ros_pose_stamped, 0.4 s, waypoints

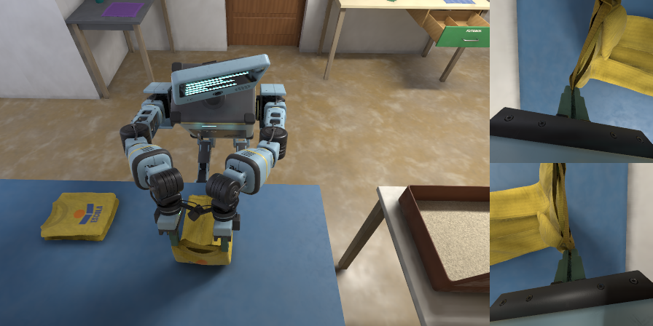R 724 -71 187, 34 0 -94, 94 0 34, 4. L 739 81 186, 34 0 -94, -94 2 -34, 4. Base. Camera 1109 146 1000, -65 -1 -76, -2 100 0
right_pose: {position: {x: 0.7243, y: -0.0710, z: 0.1869}, orientation: {x: 0.697, y: 0.696, z: 0.121, w: 0.122}}
right_gripper: {position: 0.0036}
left_pose: {position: {x: 0.7388, y: 0.0815, z: 0.1857}, orientation: {x: -0.689, y: 0.703, z: -0.121, w: 0.124}}
left_gripper: {position: 0.0038}
base: {forward: 0.0000, left: 0.0000, turn_left: 0.000}

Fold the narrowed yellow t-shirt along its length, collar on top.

right_pose: {position: {x: 0.7071, y: -0.0704, z: 0.1847}, orientation: {x: 0.697, y: 0.695, z: 0.126, w: 0.122}}
right_gripper: {position: 0.0011}
left_pose: {position: {x: 0.7185, y: 0.0810, z: 0.1856}, orientation: {x: -0.689, y: 0.702, z: -0.128, w: 0.126}}
left_gripper: {position: 0.0032}
base: {forward: -0.0001, left: 0.0000, turn_left: 0.000}
